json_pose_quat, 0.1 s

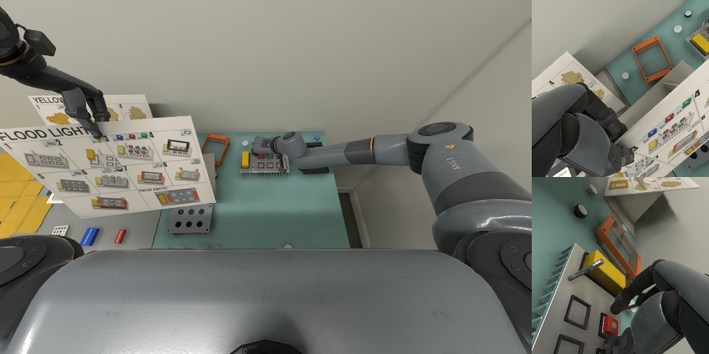R 569 21 52, 35 4 -93, 27 95 14, 14, tips 15 24 124, 25 66 125, 6 44 66, -13 42 59. L 403 385 377, -50 -2 -86, -86 -4 50, 0, tips 17 -37 123, 24 -51 124, 6 -50 125, -14 -42 56. Base. Head 0 62. Camera 115 1 689, 47 0 -88, 0 -100 0
{"right": {"position": [0.569, 0.021, 0.052], "rotation": [0.175, 0.150, 0.972, 0.047], "gripper": 0.014, "thumb": [0.015, 0.024, 0.124], "index": [0.025, 0.066, 0.125], "middle": [0.006, 0.044, 0.066], "ring": [-0.013, 0.042, 0.059]}, "left": {"position": [0.403, 0.385, 0.377], "rotation": [0.189, 0.698, -0.667, -0.181], "gripper": 0.000, "thumb": [0.017, -0.037, 0.123], "index": [0.024, -0.051, 0.124], "middle": [0.006, -0.050, 0.125], "ring": [-0.014, -0.042, 0.056]}, "base": [0.000, 0.000, 0.000], "head": [-0.001, 1.080]}

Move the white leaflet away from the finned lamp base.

{"right": {"position": [0.572, 0.016, 0.076], "rotation": [0.175, 0.150, 0.972, 0.048], "gripper": 0.021, "thumb": [0.017, 0.020, 0.124], "index": [0.025, 0.070, 0.125], "middle": [0.006, 0.044, 0.072], "ring": [-0.013, 0.041, 0.064]}, "left": {"position": [0.403, 0.384, 0.378], "rotation": [0.190, 0.697, -0.667, -0.182], "thumb": [0.019, -0.063, 0.112], "index": [0.023, -0.039, 0.119], "middle": [0.006, -0.039, 0.118], "ring": [-0.013, -0.043, 0.056]}, "head": [-0.002, 1.079]}
